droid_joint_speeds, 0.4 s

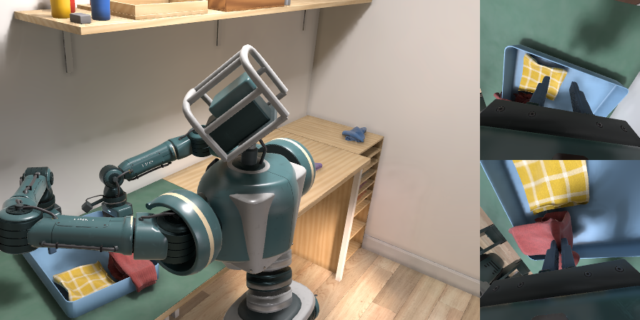R joints 90 2 -105 72 -73 78 -11, 439 54 882, -21 5 -98, 96 -21 -21, 7. L joints 95 45 -101 88 95 -83 -53, 514 251 935, -1 0 -100, 100 -8 -1, 40. Torso joints 387. Base. Camera -521 833 1723, 52 -75 -41, -80 -59 6

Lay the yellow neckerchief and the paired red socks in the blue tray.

[-0.26, -0.20, -0.04, -0.79, -0.04, 0.02, -0.55, 0.95, 0.00, 0.00, 0.00, 0.00, 0.00, 0.00, 0.00, 0.64, 0.000, 0.000, 0.000, 0.000]
